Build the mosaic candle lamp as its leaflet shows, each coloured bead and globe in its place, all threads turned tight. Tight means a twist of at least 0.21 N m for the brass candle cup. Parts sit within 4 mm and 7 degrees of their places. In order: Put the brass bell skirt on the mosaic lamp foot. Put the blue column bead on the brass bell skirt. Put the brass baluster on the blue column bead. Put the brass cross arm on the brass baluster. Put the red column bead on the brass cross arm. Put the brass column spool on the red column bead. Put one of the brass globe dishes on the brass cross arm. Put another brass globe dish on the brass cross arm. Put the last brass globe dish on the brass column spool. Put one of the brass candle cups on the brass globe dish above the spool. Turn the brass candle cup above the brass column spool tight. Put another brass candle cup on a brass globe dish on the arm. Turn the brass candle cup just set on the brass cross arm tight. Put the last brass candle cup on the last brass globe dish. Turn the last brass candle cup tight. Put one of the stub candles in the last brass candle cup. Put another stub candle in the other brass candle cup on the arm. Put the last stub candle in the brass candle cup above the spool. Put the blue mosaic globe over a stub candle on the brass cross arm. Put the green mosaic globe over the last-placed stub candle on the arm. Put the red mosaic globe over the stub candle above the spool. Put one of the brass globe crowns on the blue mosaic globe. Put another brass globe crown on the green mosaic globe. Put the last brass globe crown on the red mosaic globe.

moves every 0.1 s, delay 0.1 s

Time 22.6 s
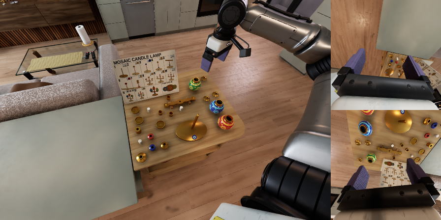C557 R548583361501600499425500434094e619553324 L399578229500600500464500593094e388548150

R478503494498504498500e483493510
R473506491497505497500e478491512
R467508490496505497500e473490514
R461512486495505497500e469494516
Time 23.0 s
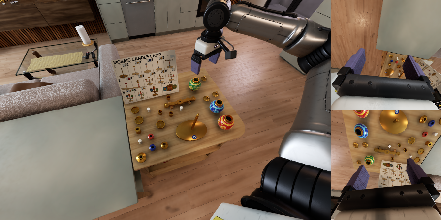C557 R536586358506600495420501440094e608548330 L399578229500600500464500593094e388548150

R457516482494506497500e465497517
R455520477493506497500e460502518
R453523472492506497500e457508518
R451527467491506496500e455513517
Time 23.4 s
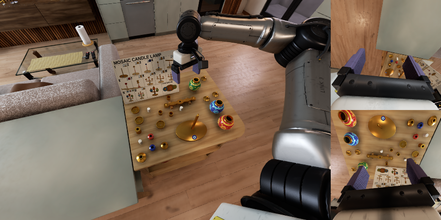C557 R517594348510598484415500447094e592549337 L399578229500600500464500593094e388548150

R452529462490506496500e454517515
R454531457488506496500e453523513
R457531452487506496500e454528510
R460530449486506496500e458532507
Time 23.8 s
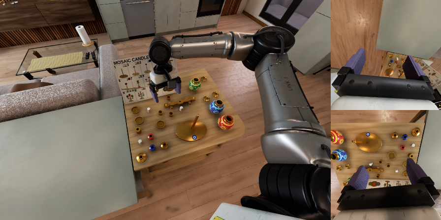C557 R497607330515593467411498455094e571559343 L399579229500600500464500593094e388548150

R465527449486506495500e460534503
R469524449486506495500e464534500 Le500505501
R474521451487505495500e468536498
R478516454488505495500e472532496
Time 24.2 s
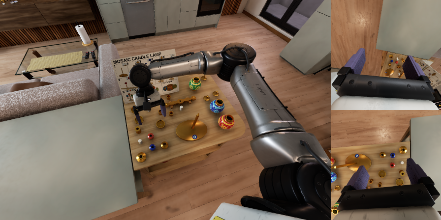C558 R480617305519583448407498463094e552573340 L396578226500600500464500593094e385548146

R482514459489505495500e478529495
R486510465490504495500e480527494
R490506472492503496500e487521495
R493505479494502497500e491515496
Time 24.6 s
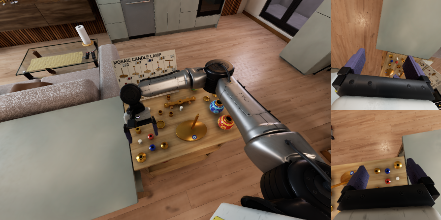C557 R477622292521574436405500469094e547584341 L399578229500600500464500593094e388548150

R496503487496501499500e494510497
R498501495
R500500499499500500500
hold
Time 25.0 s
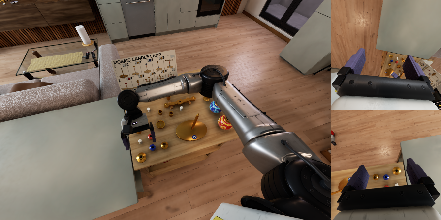C557 R476623289521571433405500470094e545587340 L399578229500600500464500593094e388548150

hold
R499501500500500500480
R499505500500498500500
R498512500500496500500
R496525499500492500500
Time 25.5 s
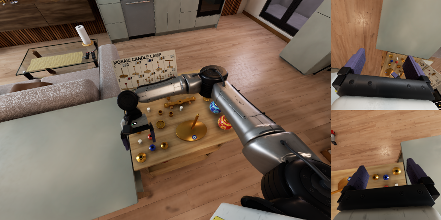C557 R475625289523571433406500467093e544588339 L399578229500600500464500593094e388548150

R494536498500488500500
R492545497500485500500
R491550497500484500500
R491553498501483500500
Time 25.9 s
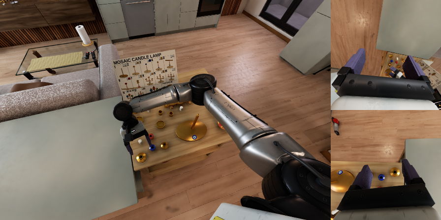C557 R472643288537570439414500448074e534597334 L399578229500600500464500593094e388548150

R492552498501483500500e470520480
R492548498500485500500e472517480
R493541499500487501500
R495529500501490501500
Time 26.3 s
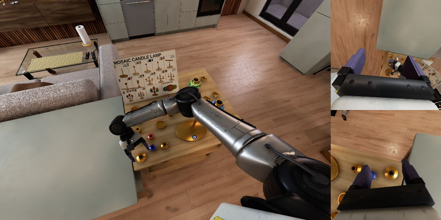C557 R469664287549570449428499430074e522606325 L399579229500600500464500593094e388548150

R497518500501494500500
R498508500501497500500
hold
hold
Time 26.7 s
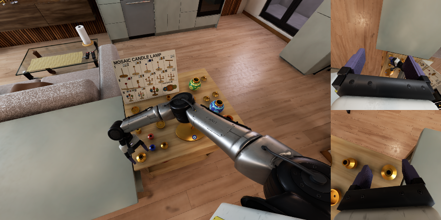C557 R468669287553571452433500426074e519608323 L399578229500600500464500593094e388548150

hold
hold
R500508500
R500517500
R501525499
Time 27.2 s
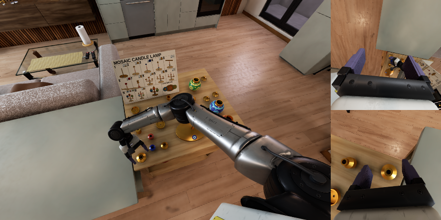C557 R468672287552571452433500426074e519609321 L399578229500600500464500593094e388548150

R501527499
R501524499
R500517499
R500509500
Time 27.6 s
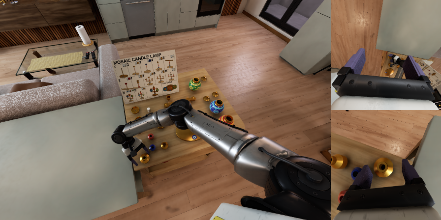C557 R468682287552571452433500426074e517614317 L399578229500600500464500593094e388548150

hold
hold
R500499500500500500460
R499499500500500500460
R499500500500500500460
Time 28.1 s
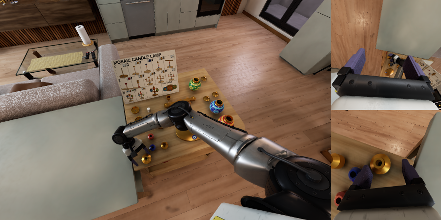C557 R468683287552571452433500426074e517615317 L399578229500600500464500593094e388548150

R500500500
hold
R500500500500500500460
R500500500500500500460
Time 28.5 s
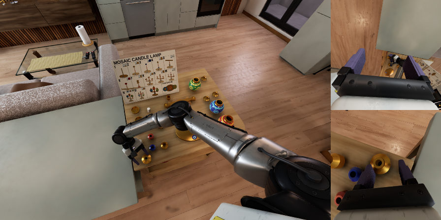C557 R468683287552571452433500426050e517615317 L399578229500600500464500593094e388548150

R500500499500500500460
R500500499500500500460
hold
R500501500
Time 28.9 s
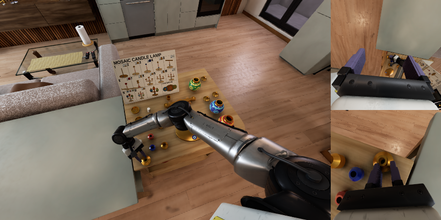C557 R468682287552571453433501426014e517615317 L399578229500600500464500593094e388548150

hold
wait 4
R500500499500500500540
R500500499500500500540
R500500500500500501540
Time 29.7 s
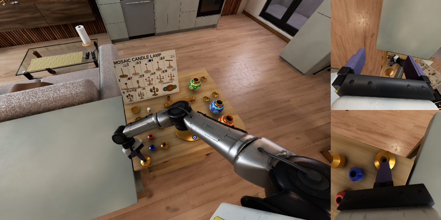C557 R468683287553571453433500426000e517615317 L399578229500600500464500593094e388548150

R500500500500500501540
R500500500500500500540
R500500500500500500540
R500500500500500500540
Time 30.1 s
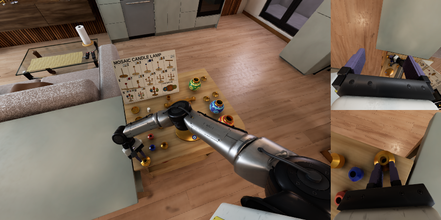C557 R468683287552571453433500426024e517615317 L399578229500600500464500593094e388548150

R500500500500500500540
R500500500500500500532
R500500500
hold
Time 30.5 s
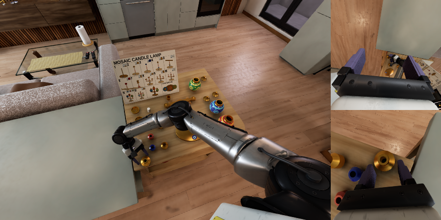C557 R468683287552571452433500426064e517615317 L399578229500600500464500593094e388548150

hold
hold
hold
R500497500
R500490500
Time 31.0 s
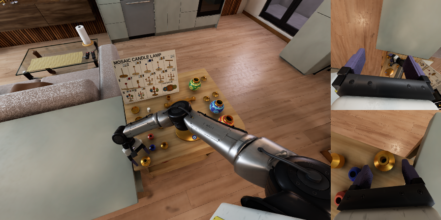C557 R468682287552571452433500426074e518615317 L399578229500600500464500593094e388548150

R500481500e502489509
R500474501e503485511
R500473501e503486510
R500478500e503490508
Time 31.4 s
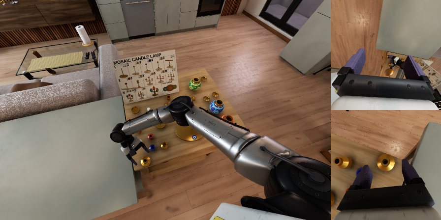C557 R468672287552571453433500426074e519609322 L399578229500600500464500593094e388548150

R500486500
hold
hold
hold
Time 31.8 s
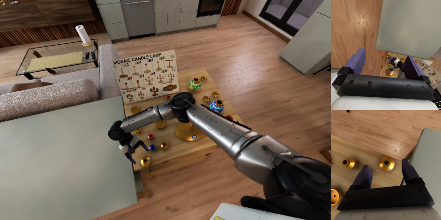C557 R468669287552571452433500426074e520607323 L399578229500600500464500593094e388548150

R500500499
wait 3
R506500495
R513500490
R517500488
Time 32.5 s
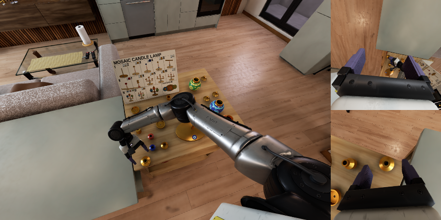C557 R470669285552571453433500426074e522608324 L399578229500600500464500593094e388548150

R515500489
R509500493
hold
hold
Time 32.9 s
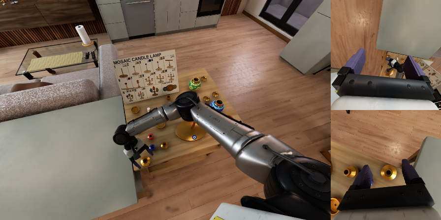C557 R475669282552571453433500426074e525609325 L399578229500600500464500593094e388548150

hold
hold
R500508500
R500517500
R500525499500501499500
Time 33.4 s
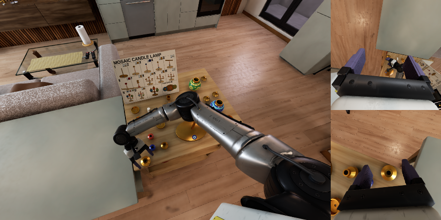C557 R475670282552571453433500426074e525609325 L399578229500600500464500593094e388548150

R500527499
R500524500500500500500
R500517500e497505495
R500509500
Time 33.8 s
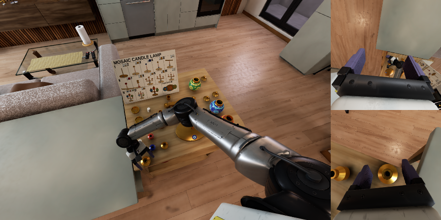C557 R475681281552570452432500426074e523615321 L399578229500600500464500593094e388548150

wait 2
R500500500500500500460
R500500500500500500460
R500500500500500500460
hold
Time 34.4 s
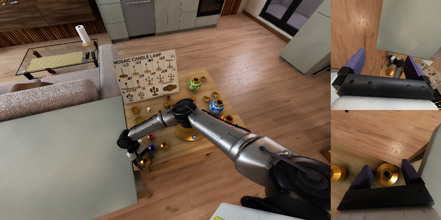C557 R475683281552570452432500426074e523615320 L399578229500600500464500593094e388548150

R500500500500500500460
R500500500500500500460
R500500500500500500460
R500500500500500500490
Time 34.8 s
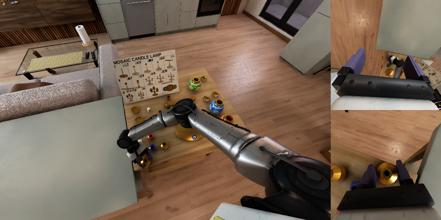C557 R475683281552571452432500426050e523615320 L399578229500600500464500593094e388548150

R500500500500500500490
R500500500500500500490
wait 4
R500491500
R501482501500501500500
R504469505500503500500
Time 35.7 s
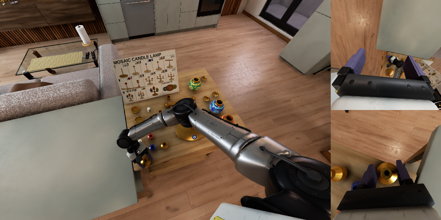C557 R475680281552571452432500426049e523615321 L399578229500600500464500593094e388548150

R510461508500506500500
R520461515500510500500
R529466521499515499500e546480526
R533469525499518499500e554478525
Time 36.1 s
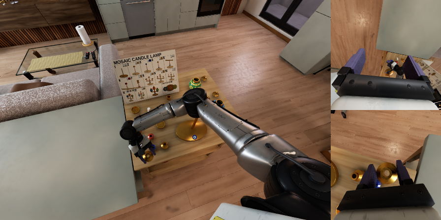C557 R483663287544571445422500437049e538605332 L399578229500600500464500593094e388548150

R533471526499519500500
R533471526500519500500
R533471525500519500500
R533471525500519500500
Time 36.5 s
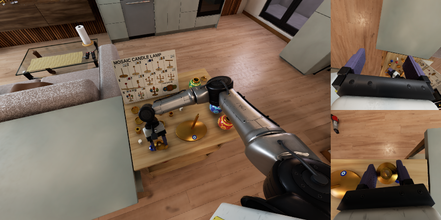C557 R497651298527571435408500462049e563597339 L399578229500600500464500593094e388548150

R533471526499518499500
R533471527499518499500
R533471527500519500500
R533473527500519500500
